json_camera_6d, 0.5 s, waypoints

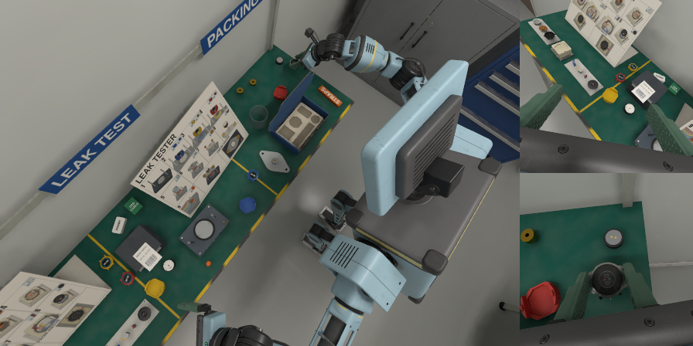R 157 -492 1098, -57 -10 81, 49 -84 24, 44. L -188 389 602, -83 16 54, -2 -97 24, 110. Base. Camera 1003, 6 -25 -97
{"right": {"position": [0.157, -0.492, 1.098], "rotation": [-0.656, -0.539, -0.529, 0.490, -0.837, 0.244], "gripper": 0.044}, "left": {"position": [-0.188, 0.389, 0.602], "rotation": [-0.561, -0.186, -0.807, -0.025, -0.970, 0.241], "gripper": 0.110}, "base": [0.000, 0.000, 0.000]}

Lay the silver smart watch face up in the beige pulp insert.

{"right": {"position": [0.163, -0.490, 1.090], "rotation": [-0.652, -0.574, -0.496, 0.494, -0.817, 0.297], "gripper": 0.041}, "left": {"position": [-0.186, 0.381, 0.616], "rotation": [-0.552, -0.164, -0.818, 0.005, -0.981, 0.193], "gripper": 0.078}, "base": [0.000, 0.000, 0.000]}
